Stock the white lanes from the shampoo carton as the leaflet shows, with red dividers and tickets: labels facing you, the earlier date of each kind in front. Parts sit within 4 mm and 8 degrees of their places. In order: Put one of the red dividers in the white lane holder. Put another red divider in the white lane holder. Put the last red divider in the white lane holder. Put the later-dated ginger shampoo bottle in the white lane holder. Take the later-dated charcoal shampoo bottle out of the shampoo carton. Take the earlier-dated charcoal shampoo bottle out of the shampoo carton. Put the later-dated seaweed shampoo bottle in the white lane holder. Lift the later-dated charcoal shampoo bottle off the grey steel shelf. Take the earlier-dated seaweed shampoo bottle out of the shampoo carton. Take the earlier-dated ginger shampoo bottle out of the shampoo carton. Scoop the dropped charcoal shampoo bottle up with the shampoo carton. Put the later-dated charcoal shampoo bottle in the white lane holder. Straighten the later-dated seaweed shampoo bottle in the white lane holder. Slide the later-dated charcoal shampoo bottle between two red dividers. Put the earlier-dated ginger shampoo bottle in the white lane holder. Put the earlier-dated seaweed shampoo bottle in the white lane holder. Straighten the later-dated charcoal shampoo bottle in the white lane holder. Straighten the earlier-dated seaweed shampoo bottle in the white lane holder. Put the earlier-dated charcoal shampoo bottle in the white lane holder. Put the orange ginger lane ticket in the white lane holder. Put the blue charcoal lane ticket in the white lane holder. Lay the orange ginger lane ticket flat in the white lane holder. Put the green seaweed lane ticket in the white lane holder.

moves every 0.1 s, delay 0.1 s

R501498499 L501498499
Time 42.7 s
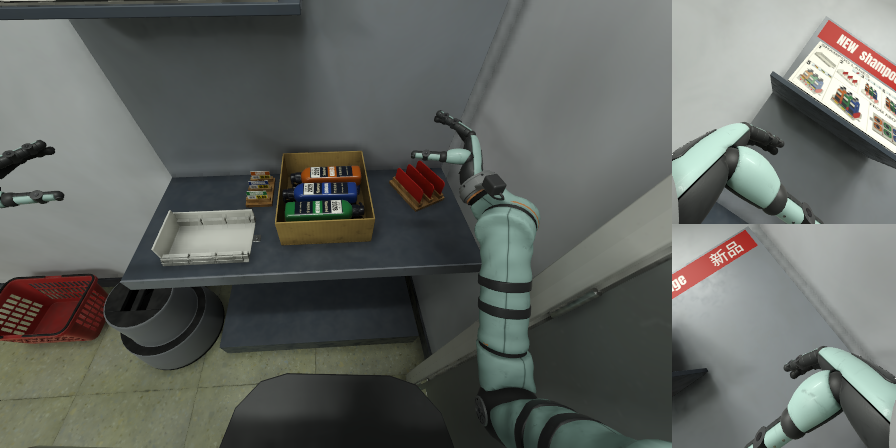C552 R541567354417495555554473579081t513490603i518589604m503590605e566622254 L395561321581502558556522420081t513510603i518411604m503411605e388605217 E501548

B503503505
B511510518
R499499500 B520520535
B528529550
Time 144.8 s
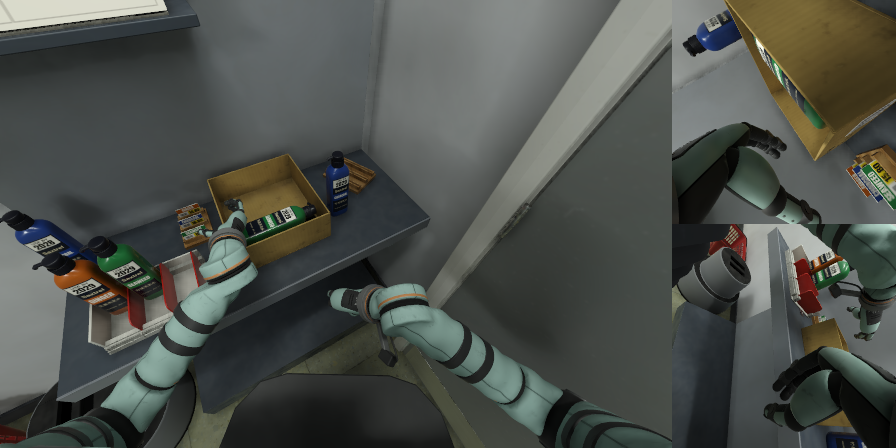C552 R504640303507594532405497531015t512526604i518553605m504553605e584620250 L431614342418532548450502413072t512503605i518418606m504419606e416621245 E501548

L500498499 B497499450
B497499442
B497499442
B497499448
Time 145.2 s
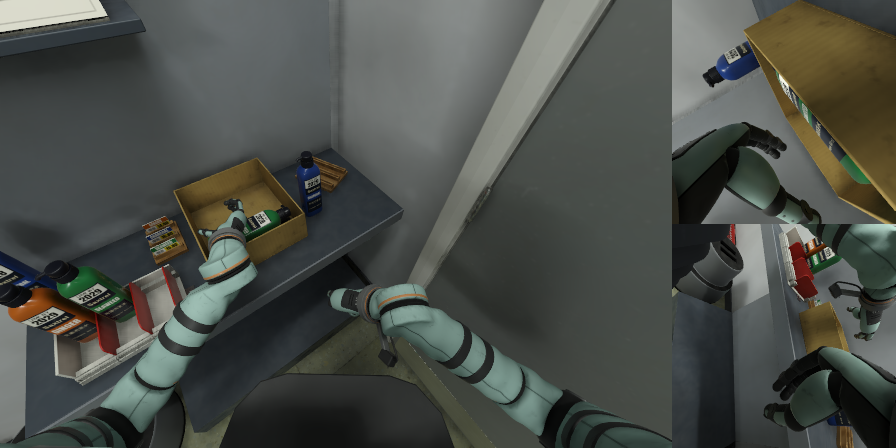C552 R504639303507594532405497531015t512526604i518553605m504553605e584620249 L431614343418532548450502413072t512503605i518418606m504419606e416621245 E501548

B498500460
B499500478
hold
hold
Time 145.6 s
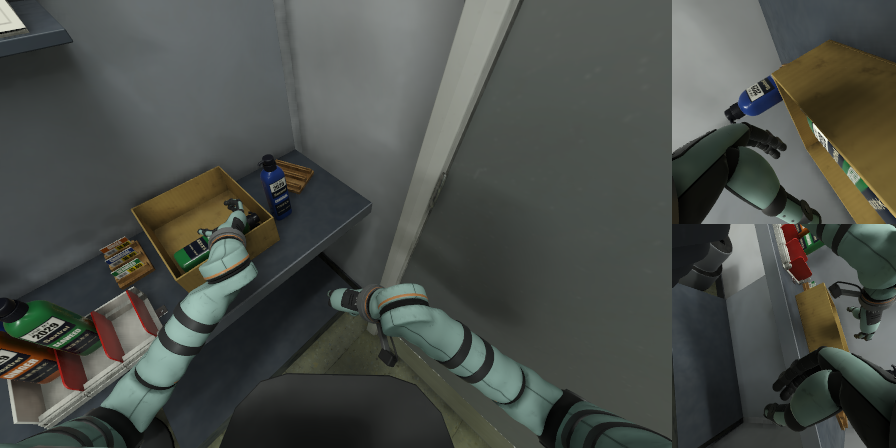C552 R504640303507594532405497531015t512526604i518553605m504553605e584620250 L431613343418532547450502413072t512503605i518418606m504419606e415621246 E501548

hold
hold
hold
E508499
E530496
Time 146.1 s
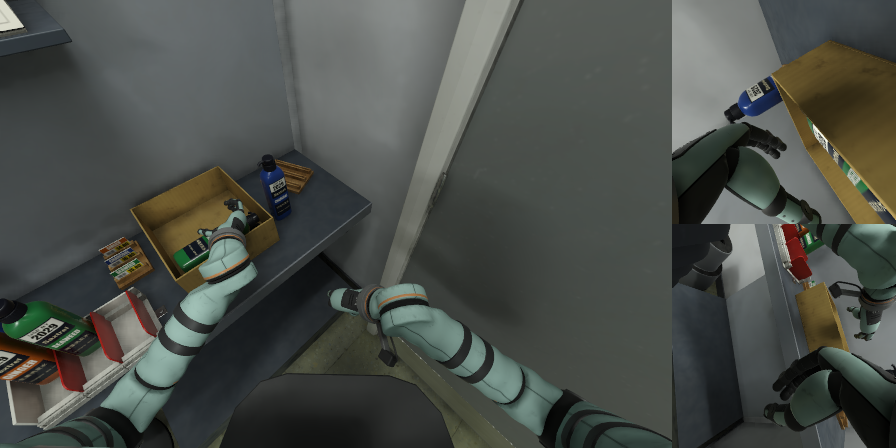C552 R504640303507594532405497531015t512526604i518553605m504553605e584620250 L431614343418532548450502413072t512503605i518418606m504419606e415621246 E501548

E563491
E595486
E619482
E630481
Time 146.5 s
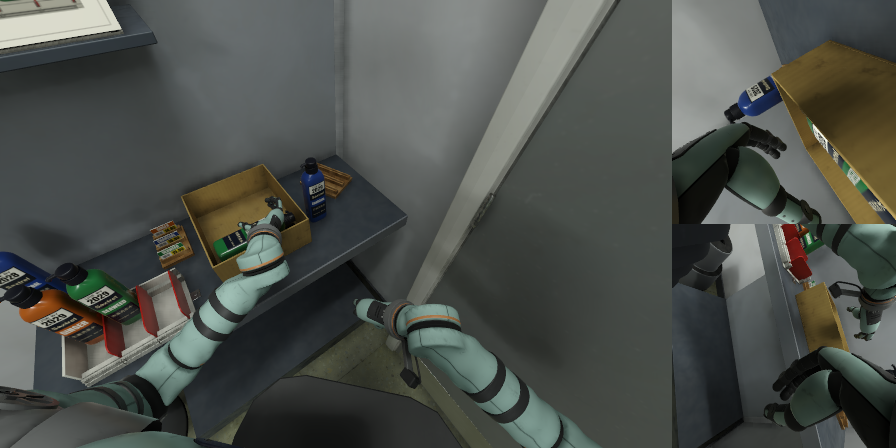C550 R520640300514594530414497551015t512526604i518553605m504553605e586620230 L457614354430532564432502426072t512503605i518418606m504419606e421622263 E514546

E625482
E605485
E573489
hold
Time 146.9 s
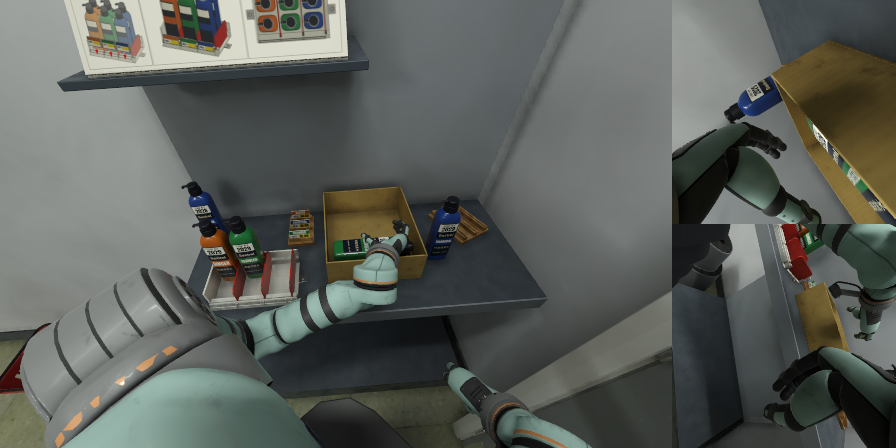C544 R553642278528594518452497588015t512526604i518553605m504553605e574622184 L528616357474532591404502472072t512503605i518418606m504419606e450624297 E545541

hold
hold
hold
hold
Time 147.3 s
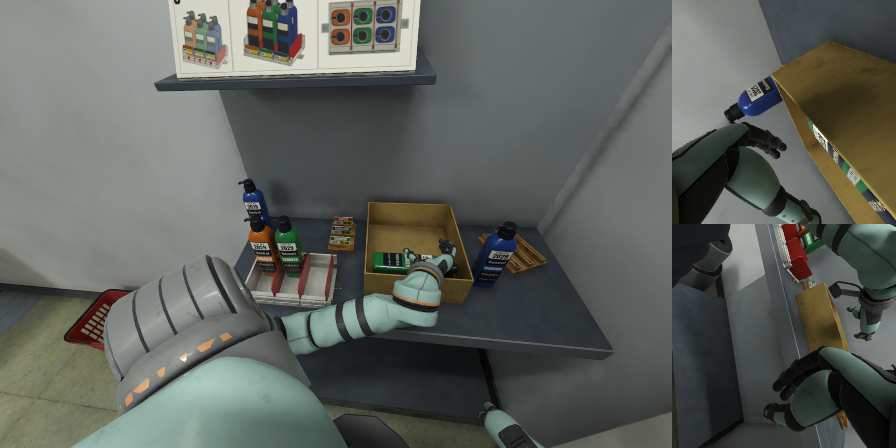C543 R560643270530594514465497594015t512526604i518553605m504553605e567623174 L545617352486532594401502485072t512503605i518418606m504419606e459625303 E553540

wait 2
L502492502499504497500
L506486506498509495500
L510479509496515492500
L514474509494520490500
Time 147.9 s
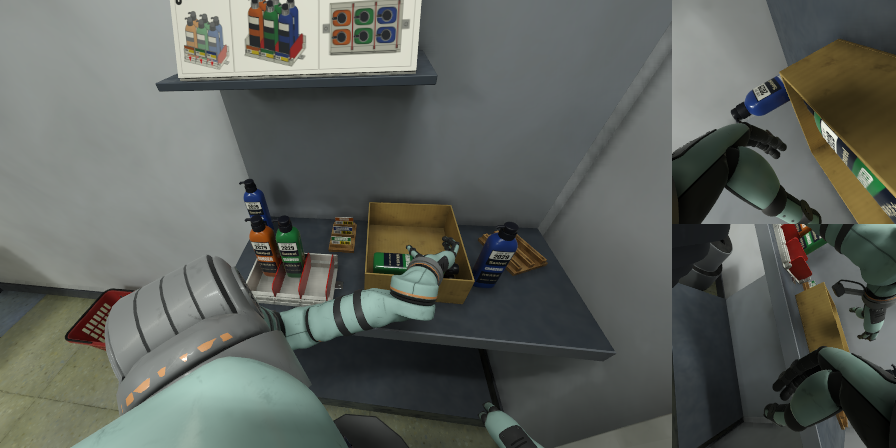C542 R560643270530594514465497594015t512526604i518553605m504553605e567623174 L547614353494533594401505491072t512503605i518418606m504419606e458623307 E553540

L520470506491522490500
L527467502488522493500e502469545
L534468494486518499500e522469543
L540473487485512505500e543474532
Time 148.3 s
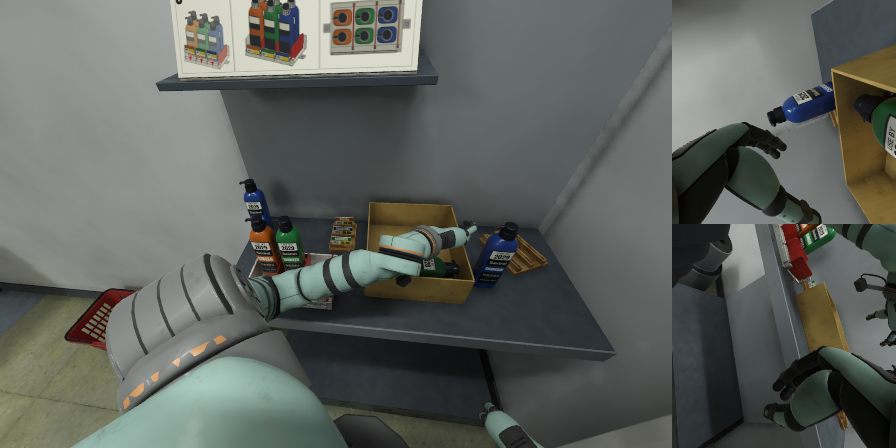C543 R560643269530594514465497594015t512526604i518553605m504553605e567623174 L557602355527544585404519521072t512503605i518418606m504418606e456613323 E553540

L544482481486504510500
L545492477489496514500
L544506475492488516500
L542518474496482516500
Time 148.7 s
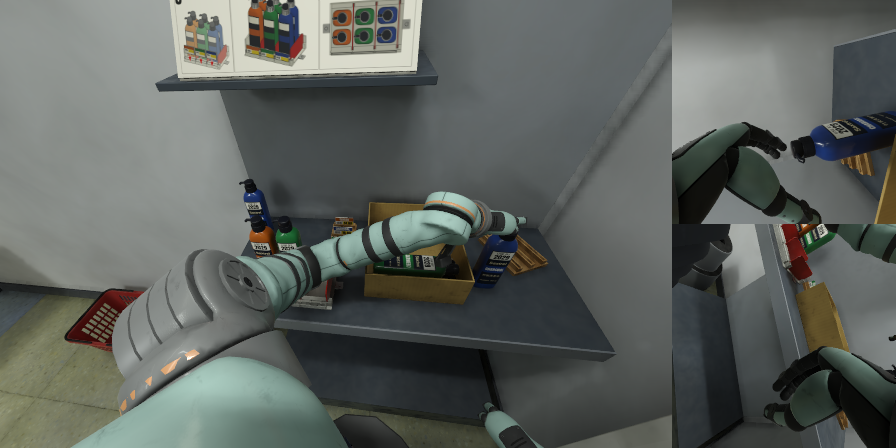C543 R560643269530594514465497594015t512526604i518553605m504553605e567623173 L576596348525564572403511523072t512503605i518418606m504418606e481605331 E553540

L535532478501478513500
L527542484506477508500
L517544492510479502500
L508540498511482498500e512503483
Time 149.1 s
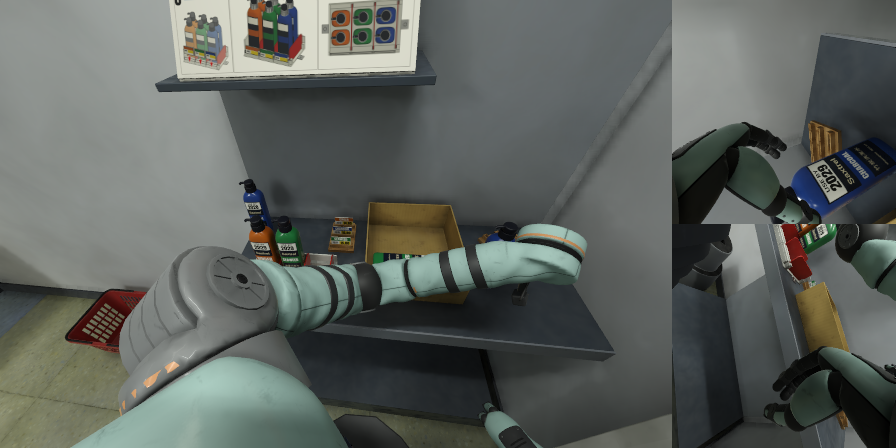C542 R559643269530594514465497594015t512526604i518553605m504553605e566623174 L590610340488566574401492492072t512503605i518418606m504418606e506604317 E553540

L501529503510488496500
L498518505508493496500
L498508504504496498500
hold
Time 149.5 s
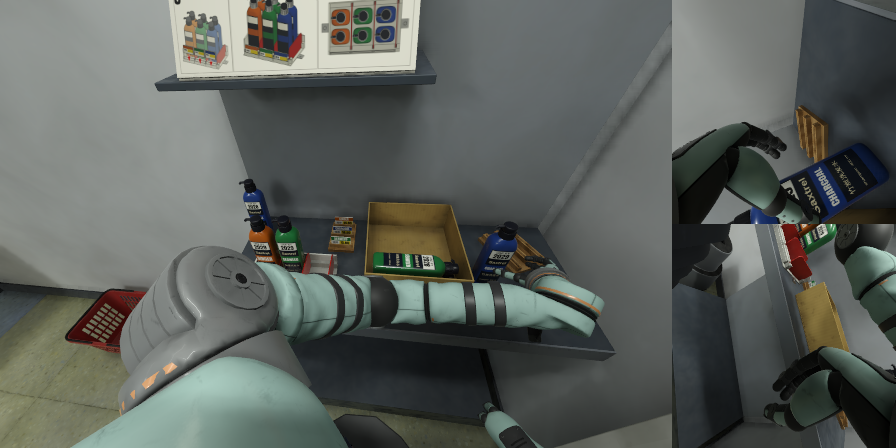C543 R559643269530594514465497594015t512526604i518553605m504553605e567623174 L592623340475555579404498471072t512503605i518418606m504418606e509605311 E553540

L499499499
hold
L498499501t500501500i500499500m500499500
L495502507501500499500t500495501i500503501m500501500
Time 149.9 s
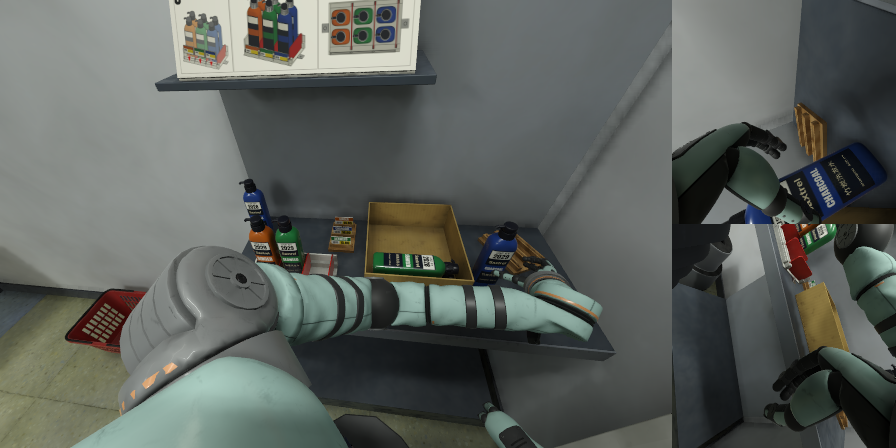C543 R559643269530594514465497594015t512526604i518553605m504553605e567623174 L592624341474555580405499470072t512503605i518418606m504418606e509605311 E553540

L492506513502500499500t500500499i500501500m500500499
L491509517t500492501i500505501m500502500
L492510519t500502499i500499499
L494508516t500498499i500502499m500505500
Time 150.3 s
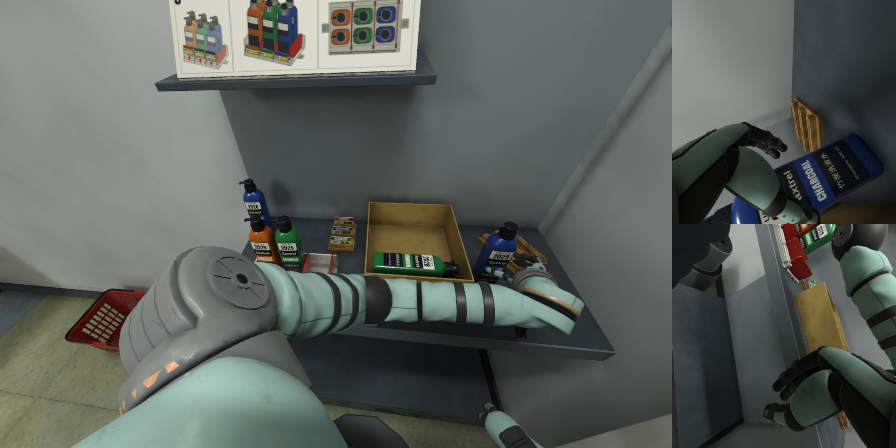C543 R559643269530594514465497594015t512526604i518553605m504553605e567623174 L590626346475554581405500470069t513501605i518420606m504419605e506606314 E553540

L495506511t500499499
L497502505t500497500i500504500m500504500
Lt500495500i500505500m500505500
L499498500t500495500i500505500m500505500
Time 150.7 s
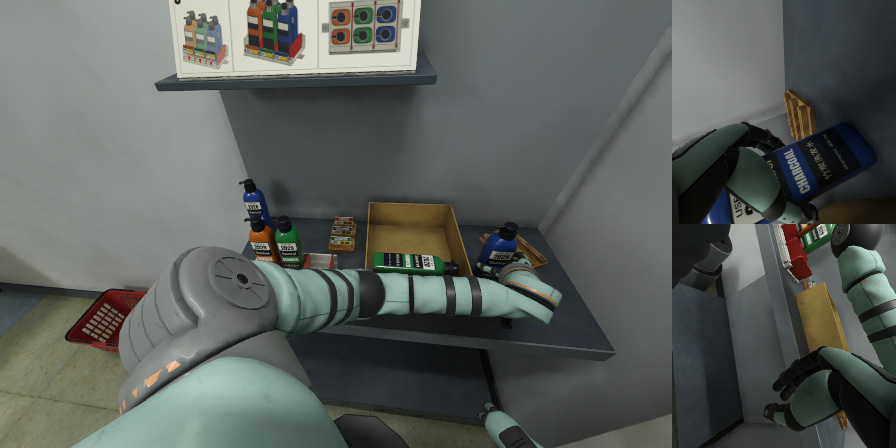C543 R559643269530594514465497594015t512526604i518553605m504553605e567623173 L588630351475554580405500470063t513498604i518422605m504424605e504606316 E553540

Lt500499500i500505500m500505500
Lt500492500i500505500m500502499
Lt501475498i499515500m500508499
Lt503459491i499524497m500513498
Lt504456488i499527495m500515497
Lt504456487i499529494m500516497
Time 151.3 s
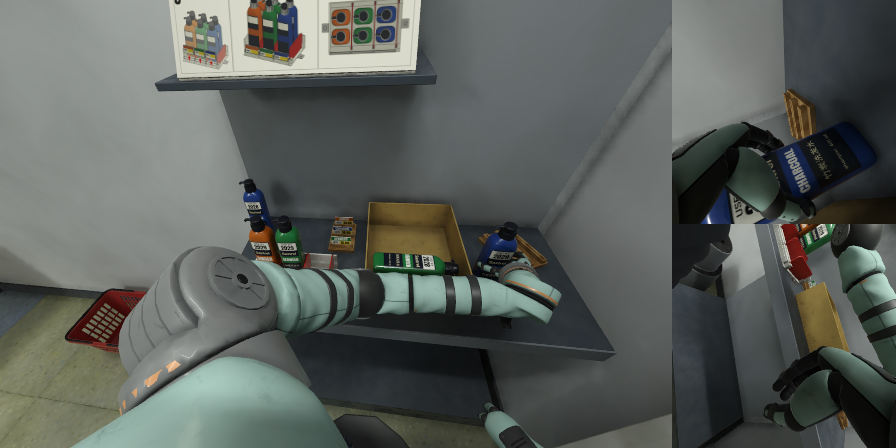C543 R559643269530594514465497594015t512526604i518553605m504553605e567623174 L588630351475554580405500470053t513493605i518427606m504428605e504606317 E553540

Li499530494m500517497
hold
hold
L499498499
hold
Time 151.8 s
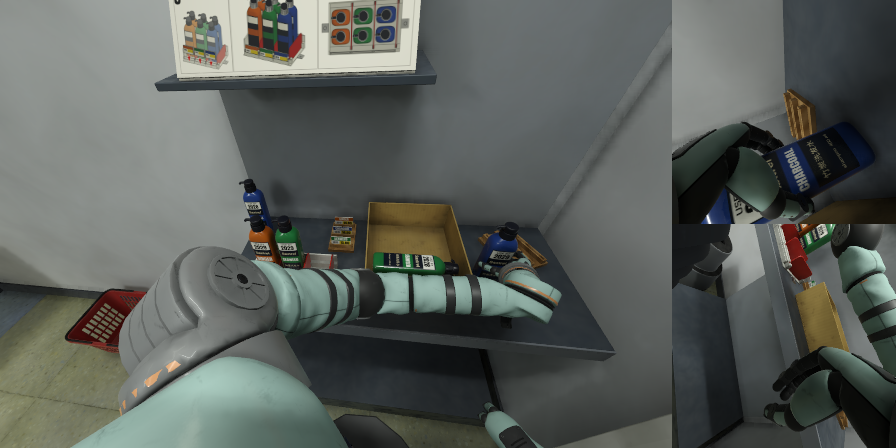C543 R559643269530594514465497594015t512526604i518553605m504553605e567623174 L588630351475554580405500470052t513493605i517428605m503428605e504606317 E553540

L499498499
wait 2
L499490499
L500482499500501500500
L500473501500505500500
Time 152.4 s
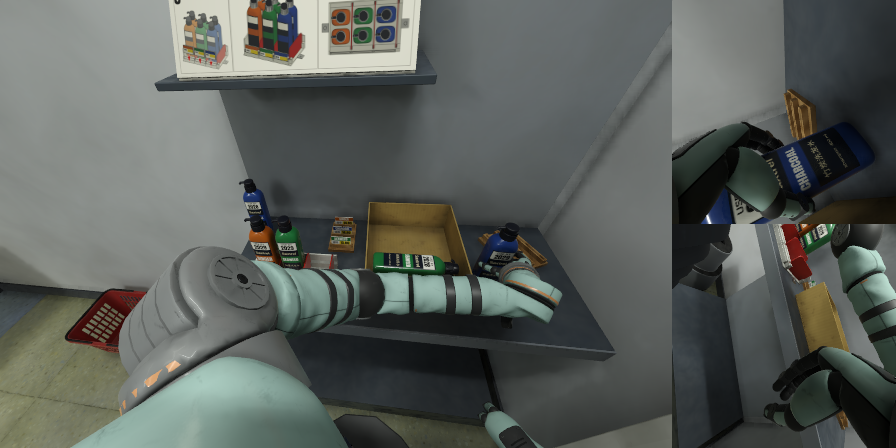C543 R559643269530594514465497594015t512526604i518553605m504553605e567623173 L588628351475554580405500470052t514493605i517428605m503429606e504606316 E553540

L500465502499510500500t501457486m501514496e493490518
L500458502499514500500e490486524
L499453504500517500500
L499453504500516500500
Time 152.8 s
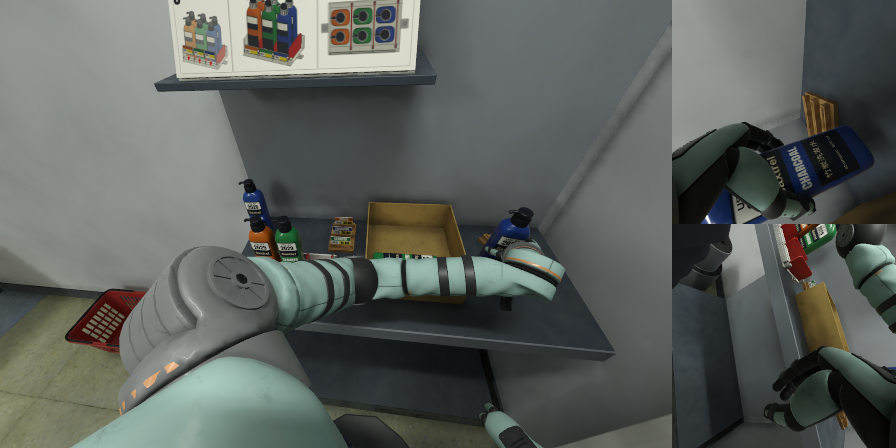C543 R559643269530594514465497594015t512526604i518553605m504553605e566623173 L589615352486555582401499484051t514492605i518428605m503430605e501602323 E553540

L500457503501514499500
L500467502501511499500
L500477501501508500500
L500488500
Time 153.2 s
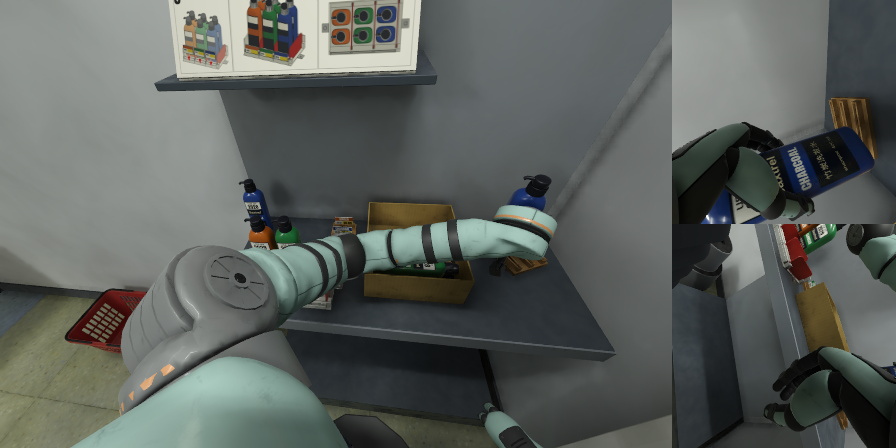C543 R559643269530594514465497594015t512526604i518553605m504553605e567623173 L590598354504554584400500505051t513492605i518427605m503430605e497596332 E553540

L499495500
L499497499
hold
hold
B500501506
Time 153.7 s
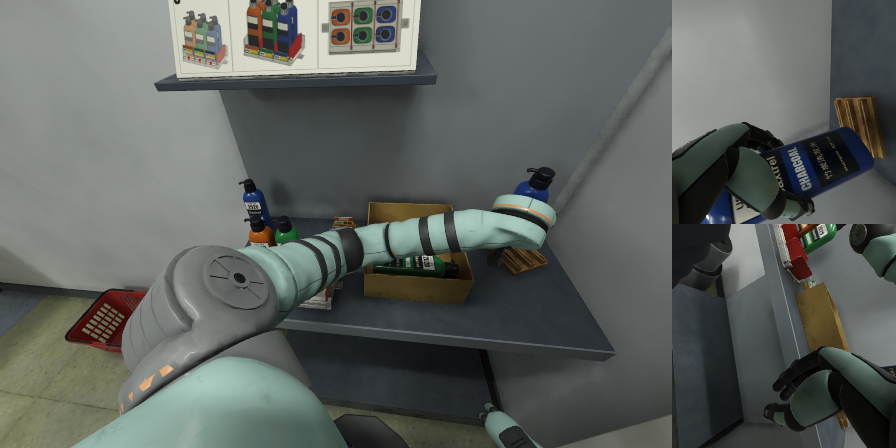C543 R559643269530594514465497594015t512526604i518553605m504553605e567623173 L590595354507554584400500509051t513492605i518427605m503430605e496594333 E553540

B499503516
B497505527
B496506537
B496508547
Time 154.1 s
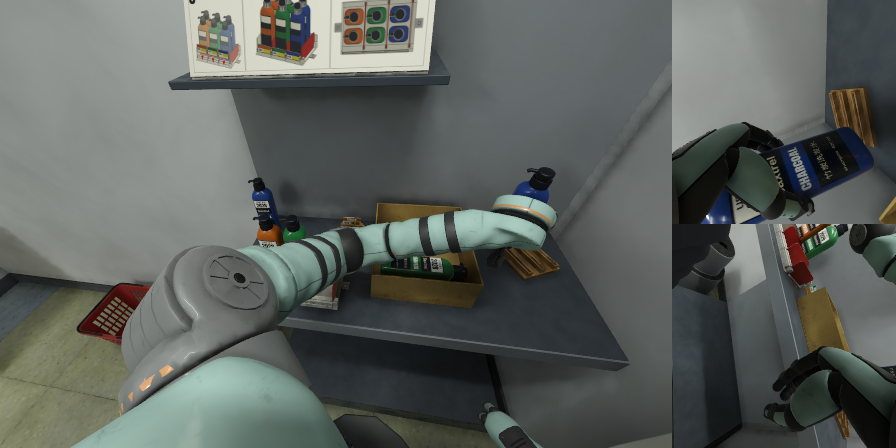C543 R559643269530594514465497594015t512526604i518553605m504553605e566623174 L590596354507554584400499509051t513492605i518427605m503429605e496594333 E553540

B496510556
B495511564
B494511569
B493512573
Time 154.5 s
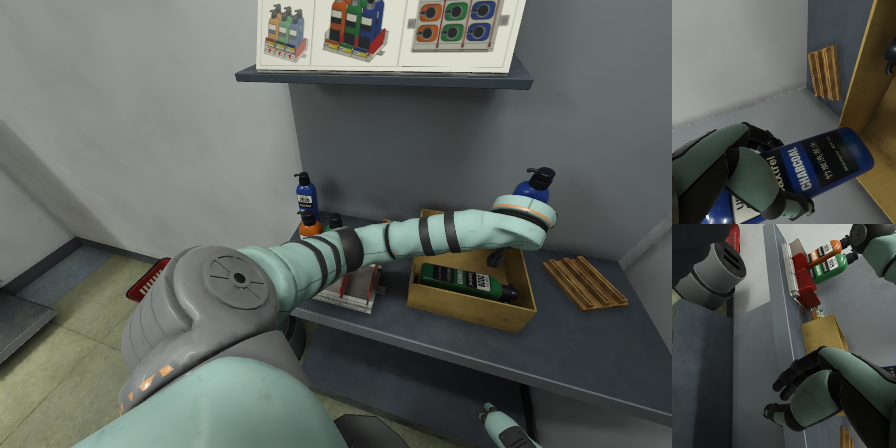C543 R559643269530594514465497594015t512526604i518553605m504553605e566623173 L590596354507554584400500509051t513492605i518427605m503429605e496594333 E553540

B493513576
B493513577
B493512575
B493512573
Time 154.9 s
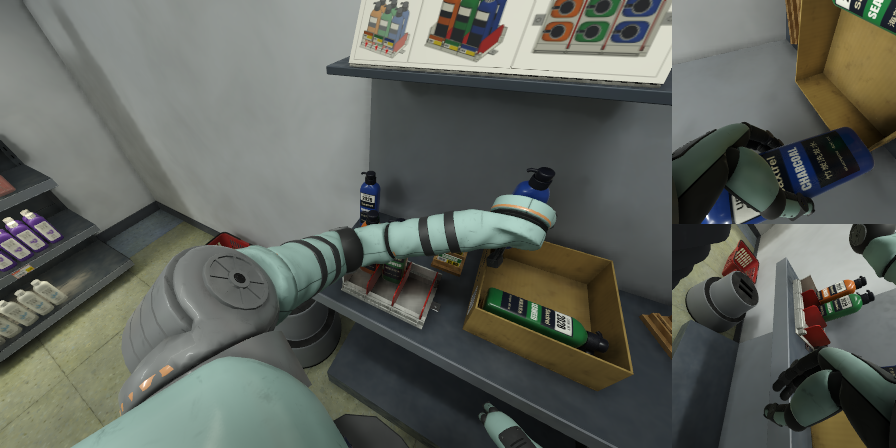C543 R559643269530594514465497594015t512526604i518553605m504553605e567623173 L590595354507554584400500509051t513492605i518427605m503430605e496594333 E553540

B494512569
B494511563
B495509556
B496508547
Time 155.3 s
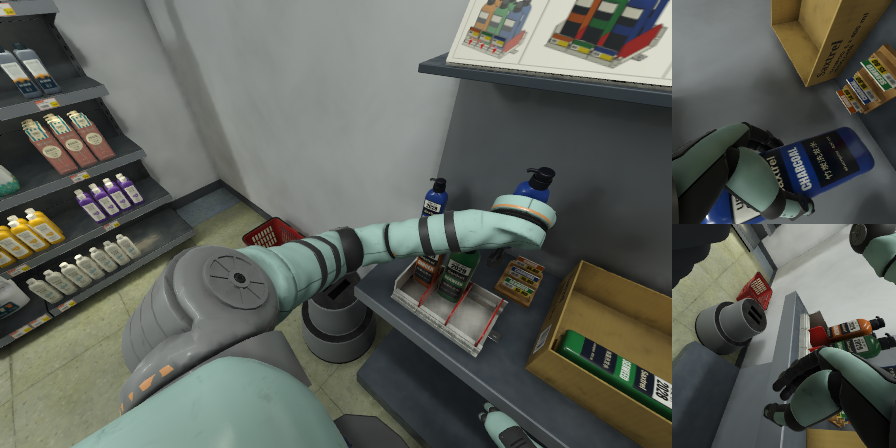C543 R559643269530594514465497594015t512526604i518553605m504553605e567623173 L590596354507554584400500509051t513492605i518427605m503430605e496594333 E553540

B497506537
B498504527
B499503516
Lt501458486i499530493m501514497
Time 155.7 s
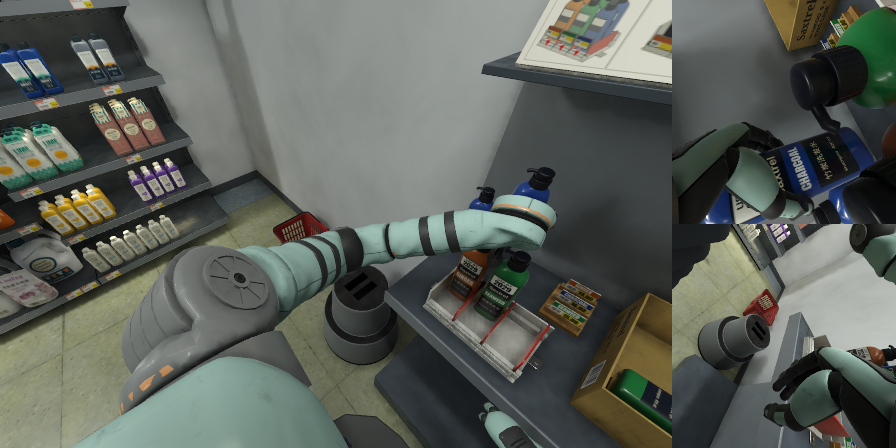C543 R559643269530594514465497594015t512526604i518553605m504553605e567623173 L590596354507554584400500509051t513492605i518427605m503430605e497594333 E553540

hold
hold
hold
hold
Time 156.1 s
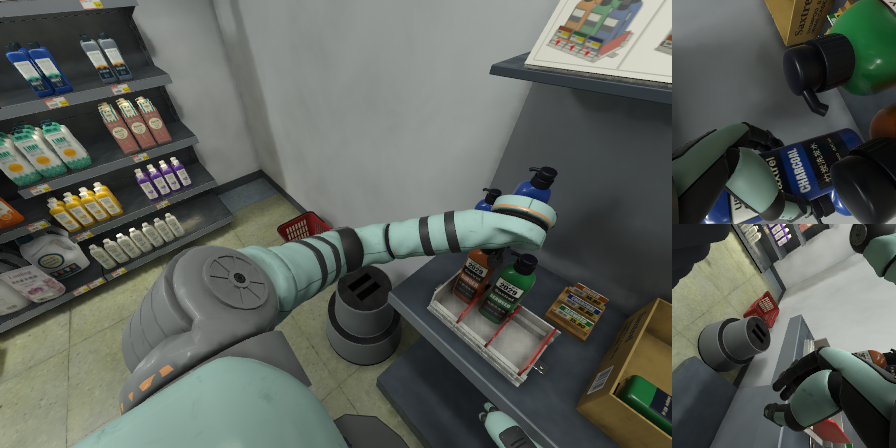C543 R559643269530594514465497594015t512526604i518553605m504553605e567623173 L590596354507554584400500509051t510493604i518428605m503430605e496594333 E553540

hold
L504497489499502499500t505457487i499529494
L511497477499504499500
L517498465498507498500
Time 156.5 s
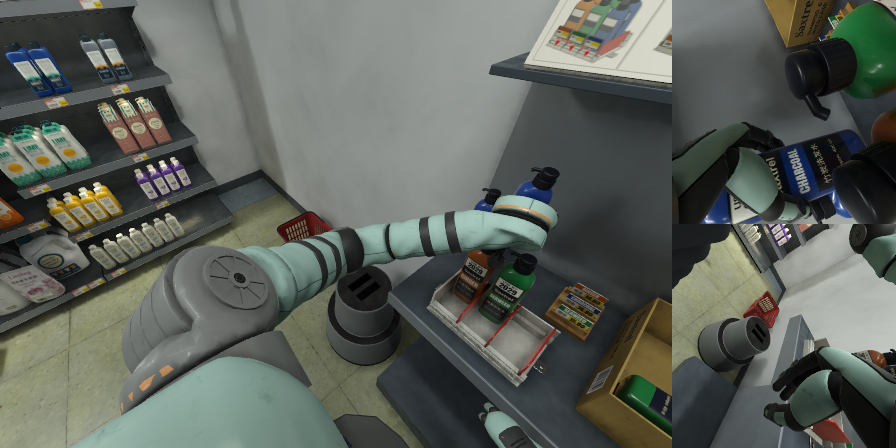C543 R559643269530594514465497594015t512526604i518553605m504553605e567623173 L591596352508554583400500510051t510493604i518428605m504430605e497595332 E553540

L522500454497510497500
L520503447498512496500
L513506445499513497500t507457487
L499511447500513498500e498511491
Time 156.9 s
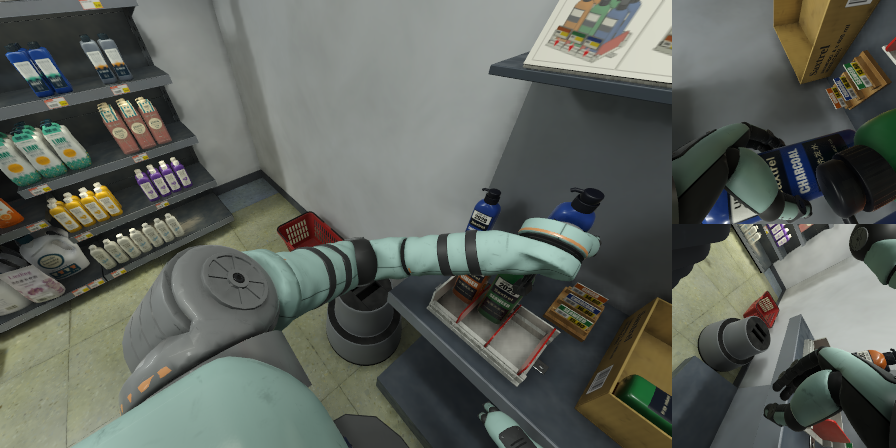C543 R559643269530594514465497594015t512526604i518553605m504553605e566623173 L600597334522556580403505523051t510493604i519428605m504430605e503597327 E553540

L485515451501512499500e488514494
L472518459502511501500e479518497
L465519469502509502500e474518499
L470517482502505503500e477513501
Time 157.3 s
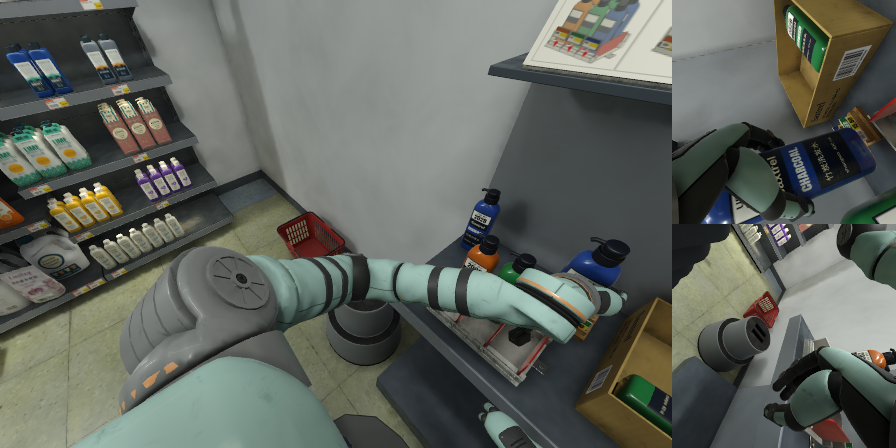C543 R559643269530594514465497594015t512526604i518553605m504553605e566623174 L596604312537555575409505541051t512493605i519428605m504430605e499604323 E553540

L480513494503502504500
L490507499
hold
hold
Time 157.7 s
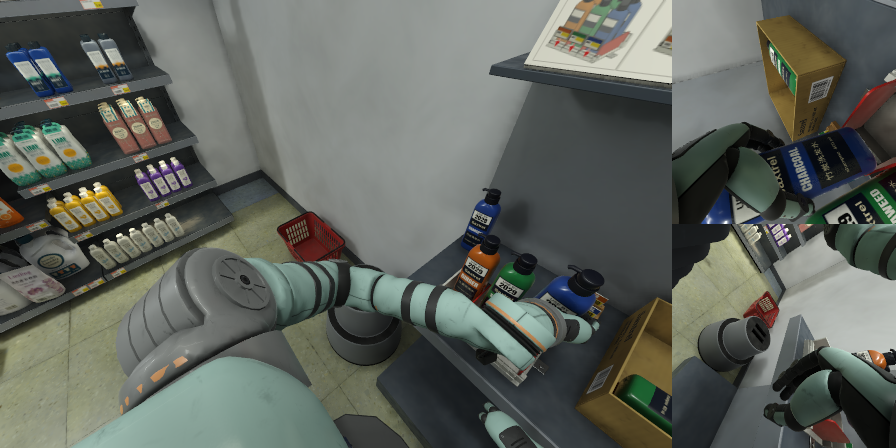C543 R559643269530594514465497594015t512526604i518553605m504553605e567623173 L587610308539554575411500546051t513493605i519428605m504430605e492607324 E553540

hold
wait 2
L498498499
hold
hold
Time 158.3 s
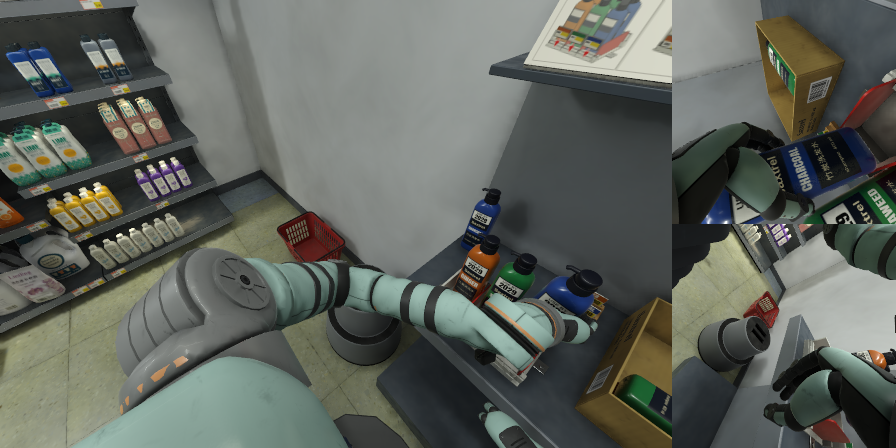C543 R559643269530594514465497594015t512526604i518553605m504553605e567623173 L587610308538554575411500545051t513493605i519428605m504430605e492607324 E553540

hold
L504499505495498501500
L510501510491496502500
L513509511492496502500
L513516510493497502500
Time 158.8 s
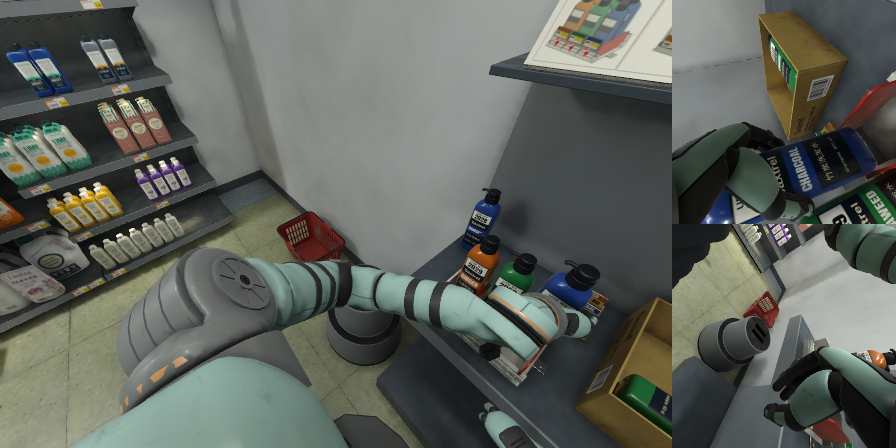C543 R559643269530594514465497594015t512526604i518553605m504553605e567623174 L589612310535560572410501543051t513493605i519428605m504430605e493607323 E553540

L510520507496498501500t505456486i497529493
L505522502
L501519500
L499513499
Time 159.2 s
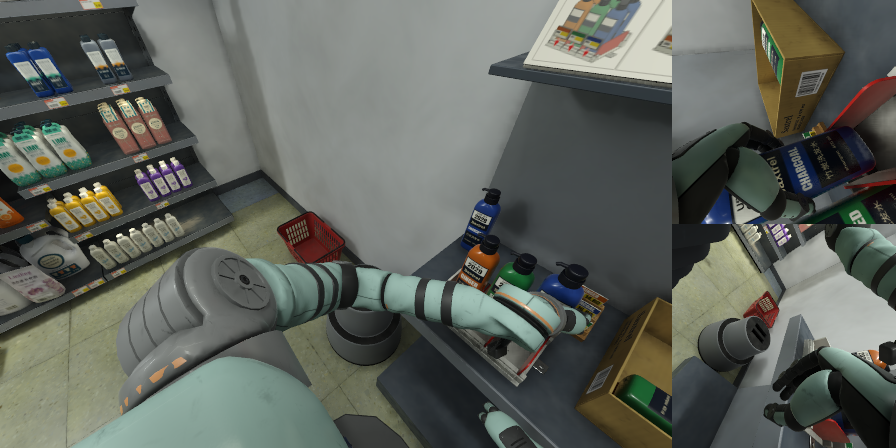C543 R559643269530594514465497594015t512526604i518553605m504553605e566623173 L594621314531565569408502539051t514493605i517428605m503430605e494607322 E553540

L499510499
L499509499
L499504499
hold
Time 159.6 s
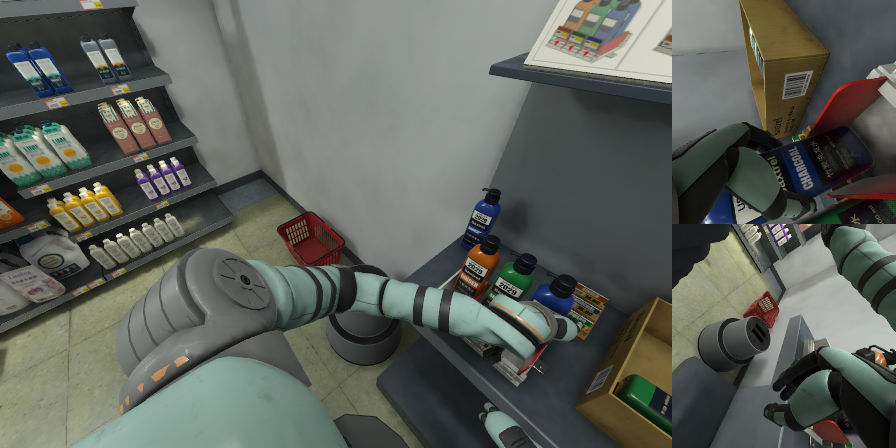C543 R559643269530594514465497594015t512526604i518553605m504553605e567623173 L594628314532565570408502540051t515493605i517428605m503431605e493609321 E553540

Lt501456486m502512497
hold
hold
L499496499
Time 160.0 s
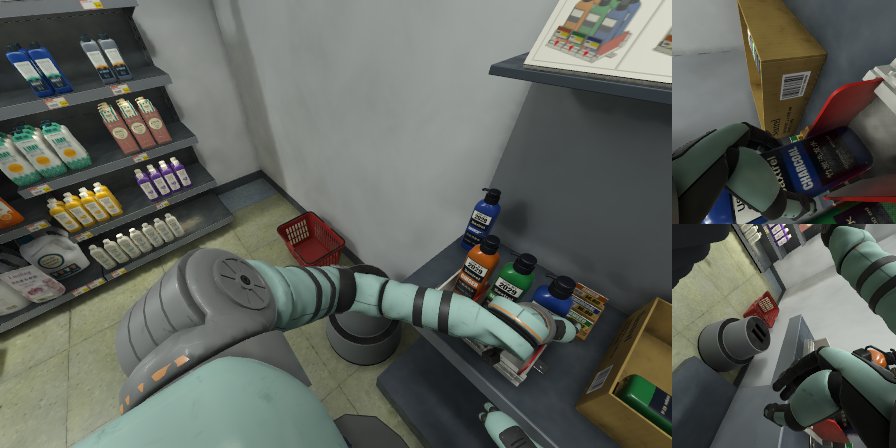C543 R559643269530594514465497594015t512526604i518553605m504553605e567623173 L594628314532565570408502540051t514493605i517428605m504431605e492609321 E553540

L499494499
L498494500
L497496500500499500500
L498499500
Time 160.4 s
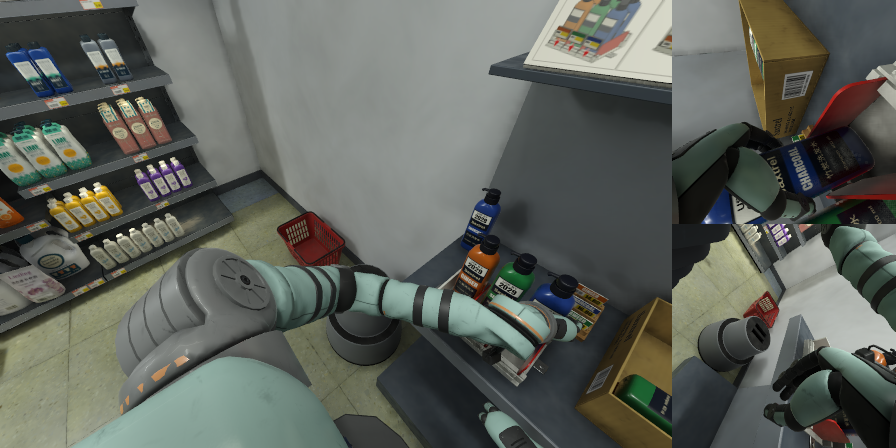C543 R559643269530594514465497594015t512526604i518553605m504553605e567623173 L594627314532564570408502540051t514493605i517428605m504430605e492609321 E553540

L499499499
L499499499
L499500499
Lt501457486
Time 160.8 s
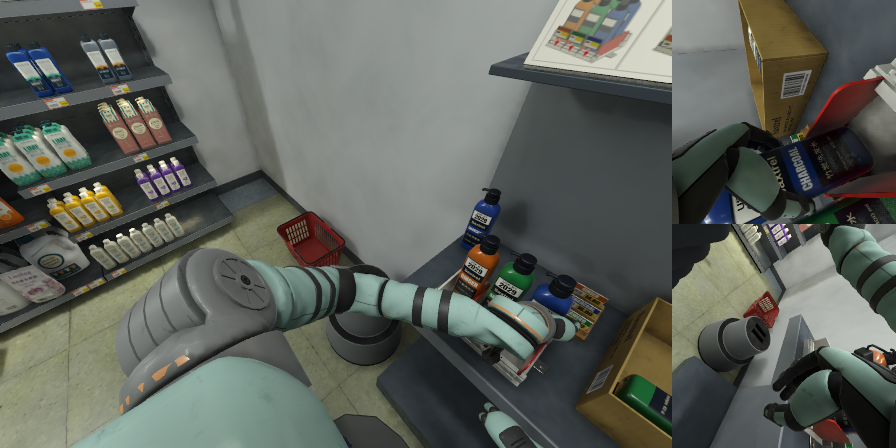C543 R559643269530594514465497594015t512526604i518553605m504553605e567623173 L593628314531565570408502539051t514493605i517428605m504430605e492609321 E553540

hold
hold
E492500
E471499
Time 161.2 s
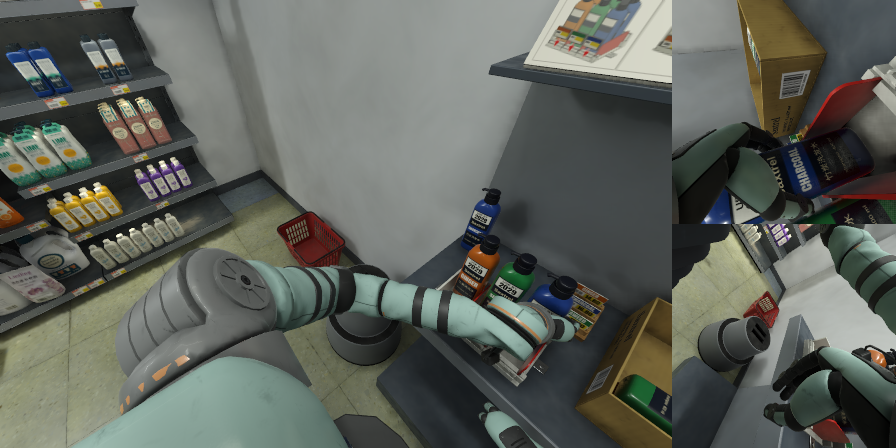C543 R559643269530594514465497594015t512526604i518553605m504553605e567623173 L593628314531565570408502539051t512493605i517428605m504430605e492609321 E553540

E440498
E408497
E380496
E363495
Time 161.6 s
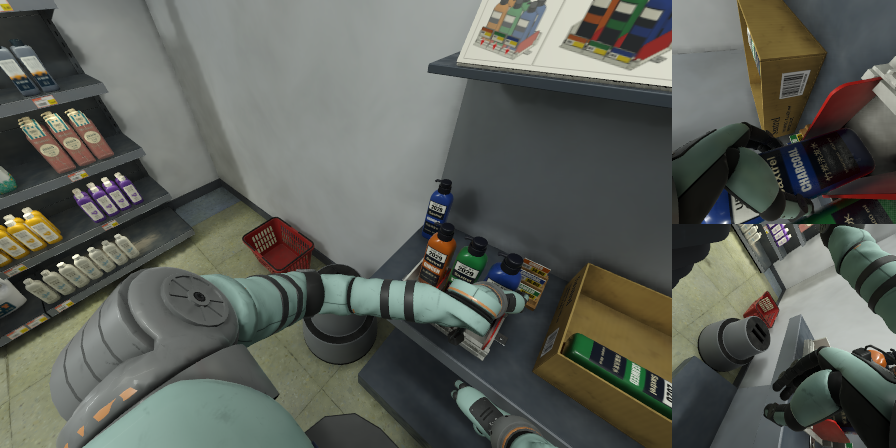C543 R549643281526594520446497584015t512526604i518553605m504553605e577623189 L573628332516565575402502519051t512493604i517428605m504430605e473609317 E541540

E357494
E365495
E385496
E416497
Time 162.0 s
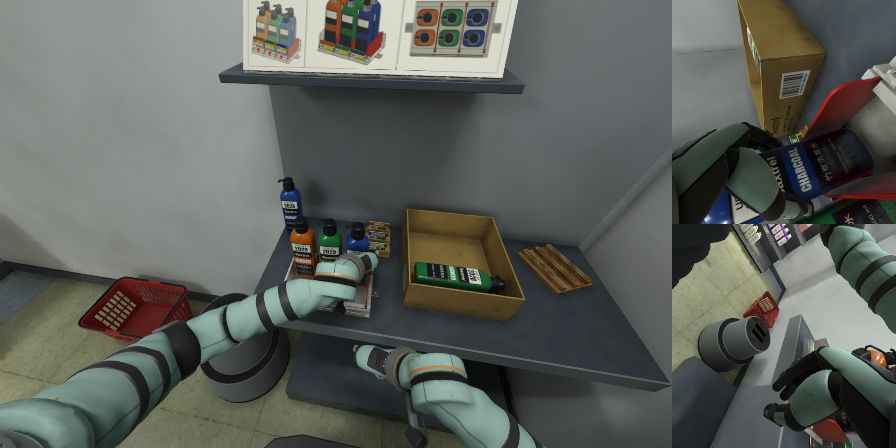C543 R510643300510594532408497539015t512526604i518553605m504553605e585623240 L501628355470565570409502459051t512493604i517428605m504430605e427609286 E506538

E451498
hold
hold
hold
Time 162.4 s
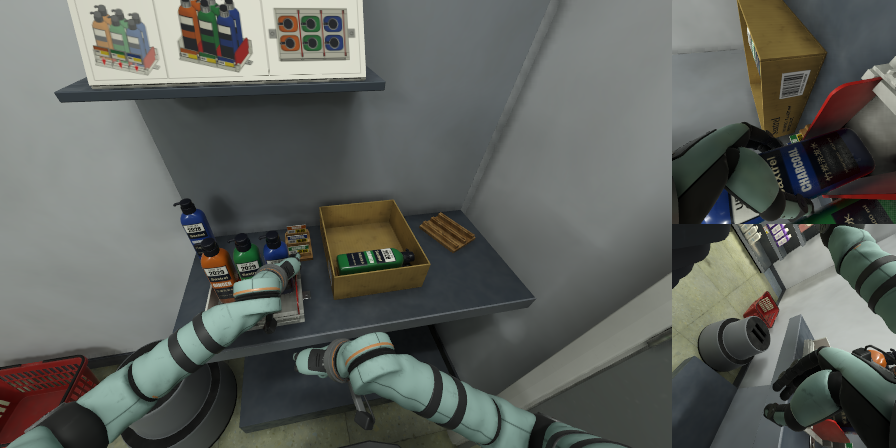C542 R489643300501594533401497511015t512526604i518553605m504553605e578623264 L464628351451565559424502435051t512493604i517428605m504430605e413609263 E489538

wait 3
L500498499t502468493i499521497m500509498
Lt500490500i500506500m500503500
Lt500501500i500499500m500499500
Lt500501500
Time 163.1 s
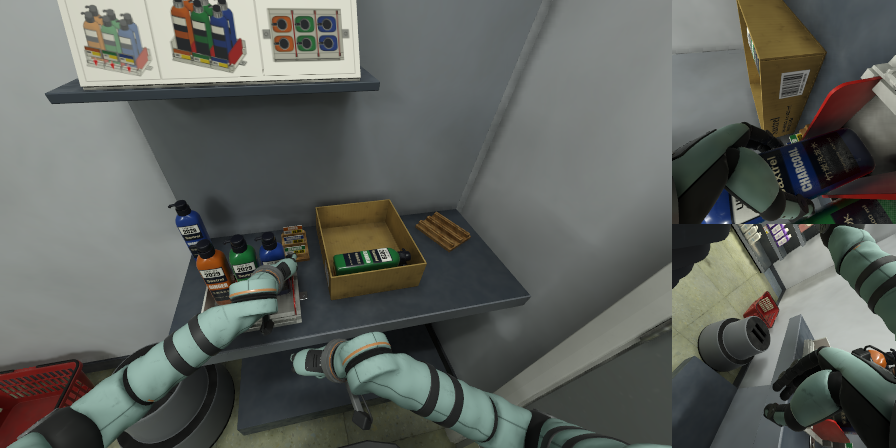C542 R488643300500594533401497510015t512526604i518553605m504553605e578623264 L463629350451565558425502434054t512494605i518427605m504429606e413609262 E489538

hold
Lt501481499i500511500m500506499
Lt502464493i499522498m500512498
Lt501471495i499518498m500510498
L501499498t500494500i500504500m500502500
L501498497t500504500i500498500m500498500
